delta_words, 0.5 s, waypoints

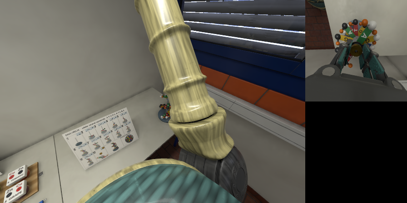R 149 531 683, 0 100 1, -37 -1 93, 31. Base. Head -42 43. Camera 837, 0 68 73, 100 0 0

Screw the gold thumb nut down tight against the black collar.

R left 2 down 3 near 1 tipnear 1 cw 59 close 31 B500500500 E501500
